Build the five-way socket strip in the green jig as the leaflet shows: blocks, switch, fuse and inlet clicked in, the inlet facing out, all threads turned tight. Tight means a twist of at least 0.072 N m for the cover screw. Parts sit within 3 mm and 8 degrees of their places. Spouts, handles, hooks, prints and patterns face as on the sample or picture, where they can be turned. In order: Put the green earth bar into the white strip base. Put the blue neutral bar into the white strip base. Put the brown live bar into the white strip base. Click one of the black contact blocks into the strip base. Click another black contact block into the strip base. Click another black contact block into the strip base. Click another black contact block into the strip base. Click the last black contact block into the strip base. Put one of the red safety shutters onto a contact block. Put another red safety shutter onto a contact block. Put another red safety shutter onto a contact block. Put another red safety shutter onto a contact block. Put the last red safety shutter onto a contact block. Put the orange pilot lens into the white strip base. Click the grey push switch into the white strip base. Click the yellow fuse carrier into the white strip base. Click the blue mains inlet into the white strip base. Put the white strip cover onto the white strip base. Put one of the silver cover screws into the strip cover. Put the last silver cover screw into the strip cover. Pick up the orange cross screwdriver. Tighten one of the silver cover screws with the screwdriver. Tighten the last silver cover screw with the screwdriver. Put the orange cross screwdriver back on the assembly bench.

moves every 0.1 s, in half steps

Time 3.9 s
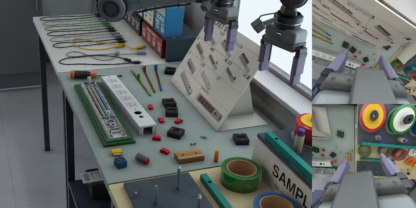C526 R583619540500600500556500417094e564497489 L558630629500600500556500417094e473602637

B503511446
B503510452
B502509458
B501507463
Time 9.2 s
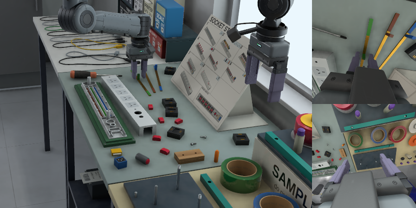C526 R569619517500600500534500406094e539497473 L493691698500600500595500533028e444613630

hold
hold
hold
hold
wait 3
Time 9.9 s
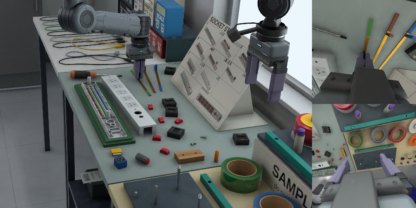C526 R569619517500600500534500406094e539497473 L493691698500600500595500533007e444613630

L499460501
L497424497500504500500
L486422475500522500500
L477440451500544500500
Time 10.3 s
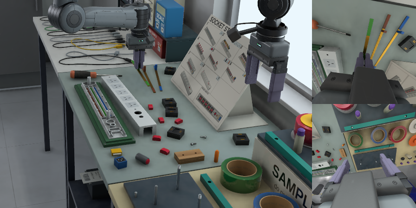C526 R569619518500600500534500406094e539497473 L492679696500600500597500526007e432613635

L474466443500558500500
L479484452499562501500
L483492456499564501500
L481498458500564500500
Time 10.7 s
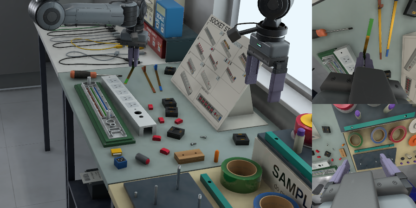C526 R569619517500600500534500406094e539497473 L487674686500600500599500486007e418610632

L478500458499564499500
L480500459499564499500
L481500458500564500500
L481500458500564500500
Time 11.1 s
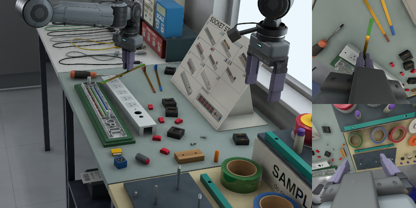C526 R569619517500600500534500406094e539497473 L482674676500600500576500435007e410606625

L480500459500564500500
L481500458500562500500
L480500459500562500500
L480500459500564500500
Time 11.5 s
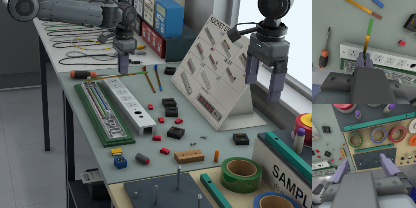C526 R569619517500600500534500406094e539497473 L478674666500600500537500407007e401601623

L480500459500564500500
L480500459499562501500
L481500458499562501500
L481500458499564499500
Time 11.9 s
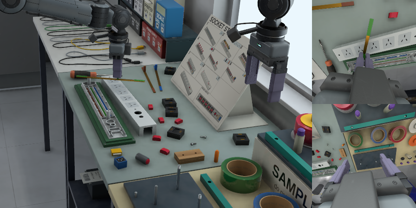C526 R569619517500600500534500406094e539497473 L474674657500600500488500401007e392596627

L478500458499564499500
L480500456500562500500
L481500461500562500500
L481500461500564500500
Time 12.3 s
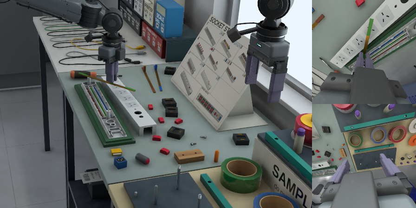C526 R569619517500600500534500406094e539497473 L470674649500600501448500415007e383592640

L481502455499564501500e488488583
L481504458500562500500e503492594
L482508449501552501500
L478514448504542502500
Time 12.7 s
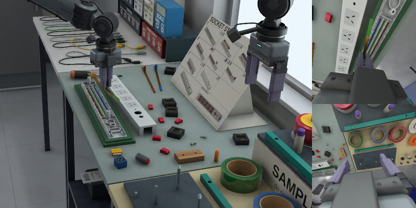C526 R569619517500600500534500406094e538497473 L465675637500600501412500452007e385590665

L478524463505532503500
L483538481503516503500
L492540488
L498522494
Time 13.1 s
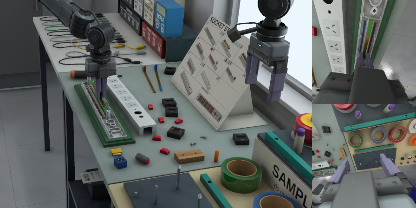C526 R569619517500600500534500406094e539497473 L462682632498600504406500466007e394592678

hold
L503500503
hold
hold
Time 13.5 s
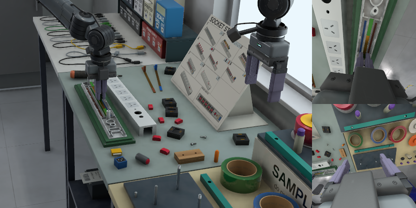C526 R569619517500600500534500406094e538497473 L462683632499600503406500466007e394593678

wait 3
L499500501
L498500504501500499500
L497502505
L501504504
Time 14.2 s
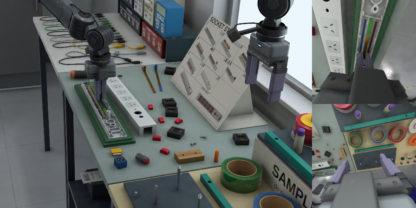C526 R569619517500600500534500406094e538497473 L462684633499600504406501466007e395592679

L500508500
L500510500
L500508500
L500506500497500500500
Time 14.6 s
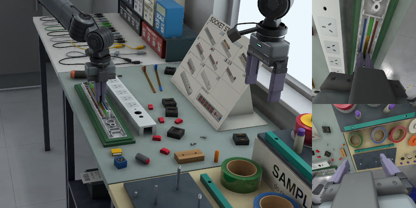C526 R569619517500600500534500406094e538497473 L462685633499600504406501466007e395593678

L501508499496500498500
L500508497496500498500
L501506499496500498500
hold
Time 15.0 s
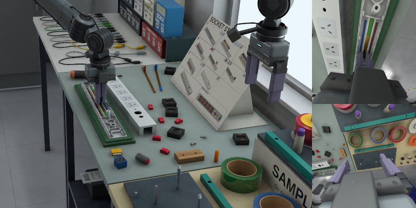C526 R569619517500600500534500406094e538497473 L462687632500600501406500466007e392592675

hold
hold
hold
L500500500500500500512
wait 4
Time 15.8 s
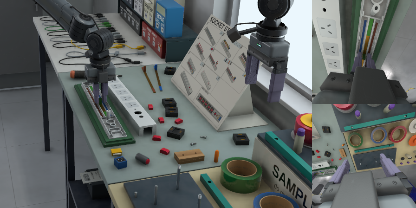C526 R569619517500600500534500406094e538497473 L462687632500600501406500466019e392592675

hold
hold
hold
L502464506
L509432516500496500508
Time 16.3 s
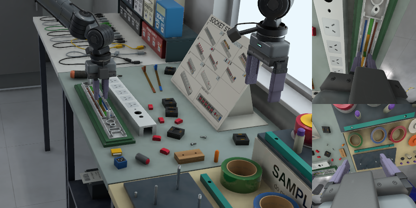C526 R569619517500600500534500406094e538497473 L462681633500600501406501465019e391591675

L523444538500480500500
L536470559500462500500
L538486570500452500500
L538494576500438500500
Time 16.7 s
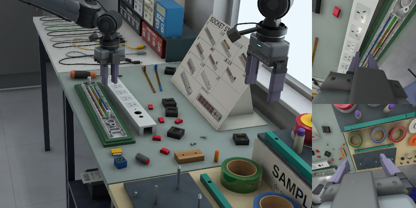C526 R569619517500600500534500406094e538497473 L469675647500600500421500439027e383591650

L539500577500426500500
L540502575500422500500
L541504576501420499500
L542504578503420500500
